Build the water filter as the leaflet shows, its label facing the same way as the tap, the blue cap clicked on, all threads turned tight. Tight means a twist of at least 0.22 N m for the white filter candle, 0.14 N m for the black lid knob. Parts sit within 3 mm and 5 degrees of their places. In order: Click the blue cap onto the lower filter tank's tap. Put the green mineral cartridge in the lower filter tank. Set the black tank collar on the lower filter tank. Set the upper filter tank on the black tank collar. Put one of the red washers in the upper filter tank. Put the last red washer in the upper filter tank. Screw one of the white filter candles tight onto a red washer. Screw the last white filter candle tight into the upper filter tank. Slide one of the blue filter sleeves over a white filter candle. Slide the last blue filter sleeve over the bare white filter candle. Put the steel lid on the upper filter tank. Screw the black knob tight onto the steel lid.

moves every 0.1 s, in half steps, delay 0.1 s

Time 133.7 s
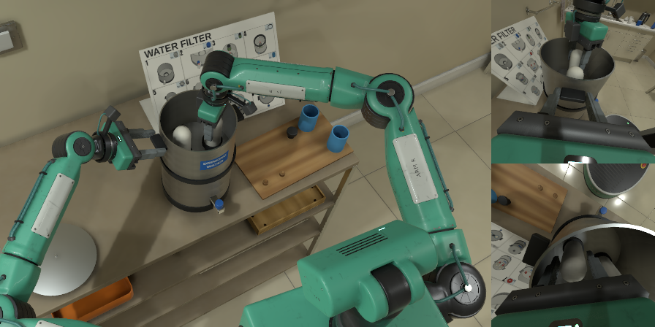C556 R506786463500600500464500407054e597720439 L473776445577546544550500413050e411766332

R504498498500390500500
R504498498500390500500
R502500498500392500500
R504498498500392500500
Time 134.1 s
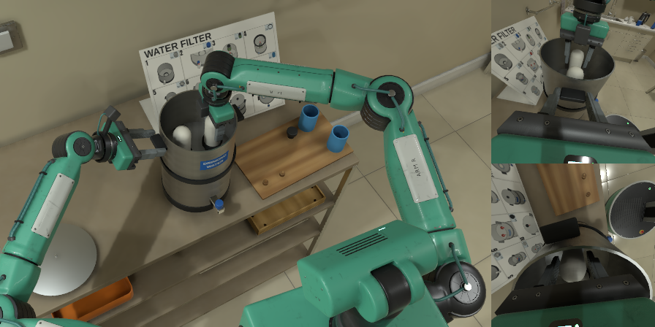C556 R506786463500600500550500414054e597722440 L473776445577546544550500413050e411766332

R504498498500390500500
R504498498500390498500
R502500498500392498500
R500498498500392500500e494514501
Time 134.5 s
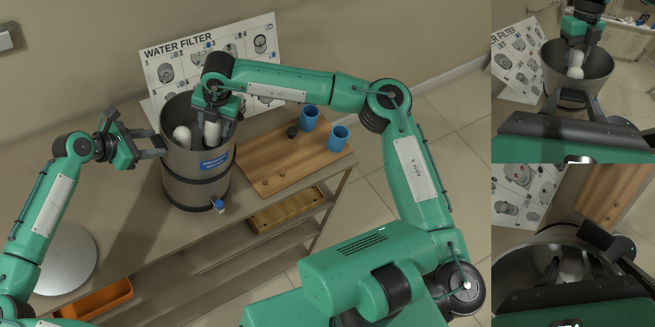C556 R506786463500600500597500476054e598726441 L473776445577546544550500413050e411766332

R502498498500390500500
R504498498500390500500
R504500498500396500500
R504498498500418500500
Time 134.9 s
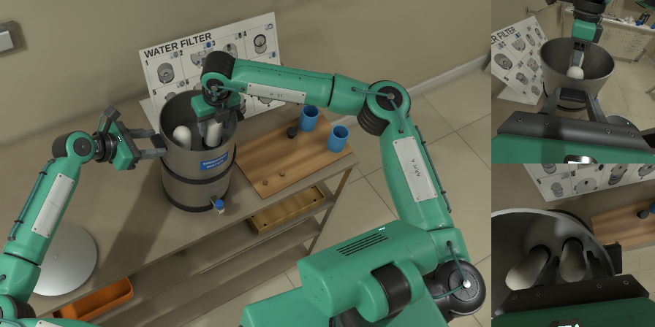C556 R506786463500600500585500553054e598729442 L473776445577547544550500413050e411766332

R502498498500444500500
R502498498500472500500
hold
hold
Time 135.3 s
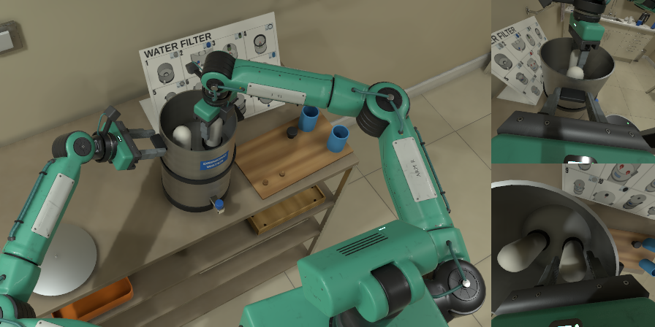C556 R506786463500600500562500579054e598731442 L473776445577547544550500413050e411766332

R504498498500500500460
R504498500500500500460
R504498500500500500460
R502498500500500500490
